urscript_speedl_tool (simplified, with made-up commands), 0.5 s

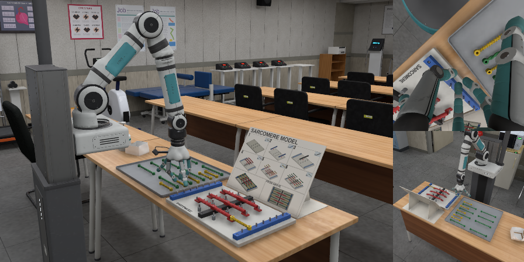R -85 599 1570, 0 100 0, 82 0 58, 19, tips 0 -18 146, 111 -36 131, 10 14 147, -11 14 147, -113 -36 130. Base. Camera 1404, 0 24 97, 100 1 0

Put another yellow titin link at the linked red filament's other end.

speedl(in_tool([0.193, -0.002, 0.053, -0.01, 0.00, -0.02]), a=5)
rq_move(225)
set_thumb([0.000, 0.000, 0.000])
set_index([0.000, 0.000, 0.000])
set_middle([0.000, 0.000, 0.000])
set_ring([0.000, 0.000, 0.000])
set_little([0.000, 0.000, 0.000])
set_base([0.000, 0.000, 0.000])
